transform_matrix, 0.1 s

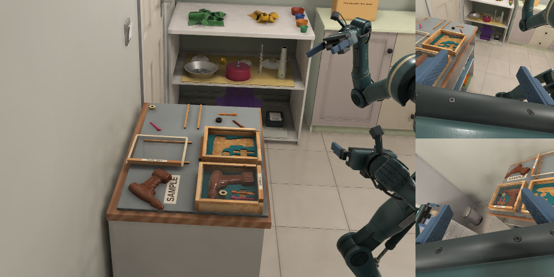R 317 -377 403, 89 40 -23, 28 -86 -42, 110. L 433 97 319, -14 -96 -25, -98 17 -10, 110. Base. Camera 1139 1116 1032, -24 -83 -51, -97 26 3
right matrix: 0.370 0.282 0.885 0.317 -0.307 -0.862 0.403 -0.377 0.877 -0.421 -0.232 0.403; gripper: 0.110
left matrix: -0.141 -0.980 -0.138 0.433 -0.234 0.168 -0.958 0.097 0.962 -0.103 -0.253 0.319; gripper: 0.110
base: 0.000 0.000 0.000

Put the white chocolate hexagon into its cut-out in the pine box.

stay
